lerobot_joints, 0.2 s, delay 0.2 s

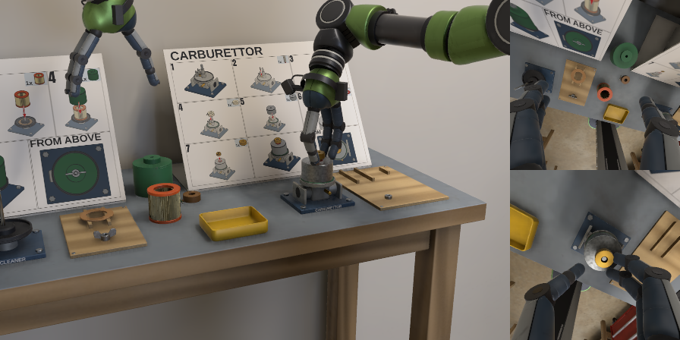R joints -9 14 79 39 -100 81, 523 -86 102, 1 0 -100, 38 -93 0, 34, tips 0 -23 145, 12 32 148, -12 23 146. L joints 6 43 55 40 -98 88, 717 220 238, 4 0 -100, 0 -100 0, 126, tips 0 75 145, 12 -74 147, -12 -74 147. Torso joints 826. Base. Camera -309 627 423, 79 -54 -31, -57 -82 -1
{"right_j1.pos": -8.6, "right_j2.pos": 13.7, "right_j3.pos": 78.6, "right_j4.pos": 39.2, "right_j5.pos": -100.0, "right_j6.pos": 80.6, "right_grip.pos": 27, "right_thumb_x.pos": 0.0, "right_thumb_y.pos": -23.5, "right_thumb_z.pos": 145.3, "right_index_x.pos": 11.5, "right_index_y.pos": 32.3, "right_index_z.pos": 147.9, "right_middle_x.pos": -11.5, "right_middle_y.pos": 23.1, "right_middle_z.pos": 146.4, "left_j1.pos": 6.5, "left_j2.pos": 42.6, "left_j3.pos": 54.7, "left_j4.pos": 40.5, "left_j5.pos": -97.9, "left_j6.pos": 88.3, "left_grip.pos": 100, "left_thumb_x.pos": 0.0, "left_thumb_y.pos": 75.2, "left_thumb_z.pos": 145.4, "left_index_x.pos": 11.5, "left_index_y.pos": -74.1, "left_index_z.pos": 146.5, "left_middle_x.pos": -11.5, "left_middle_y.pos": -74.1, "left_middle_z.pos": 146.5, "t1.pos": 826.2, "forward.pos": 0.0, "left.pos": 0.0, "turn_left.pos": 0.0}

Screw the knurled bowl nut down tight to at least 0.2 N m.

{"right_j1.pos": -6.6, "right_j2.pos": 14.6, "right_j3.pos": 76.5, "right_j4.pos": 39.0, "right_j5.pos": -100.7, "right_j6.pos": 78.6, "right_grip.pos": 21, "right_thumb_x.pos": 0.0, "right_thumb_y.pos": -23.4, "right_thumb_z.pos": 145.5, "right_index_x.pos": 11.5, "right_index_y.pos": 19.6, "right_index_z.pos": 145.8, "right_middle_x.pos": -11.5, "right_middle_y.pos": 22.1, "right_middle_z.pos": 146.8, "left_j1.pos": 6.4, "left_j2.pos": 43.0, "left_j3.pos": 53.9, "left_j4.pos": 40.4, "left_j5.pos": -97.5, "left_j6.pos": 88.0, "left_grip.pos": 100, "left_thumb_x.pos": 0.0, "left_thumb_y.pos": 75.2, "left_thumb_z.pos": 145.4, "left_index_x.pos": 11.5, "left_index_y.pos": -74.1, "left_index_z.pos": 146.5, "left_middle_x.pos": -11.5, "left_middle_y.pos": -74.1, "left_middle_z.pos": 146.5, "t1.pos": 826.1, "forward.pos": -0.4, "left.pos": 0.1, "turn_left.pos": 0.0}
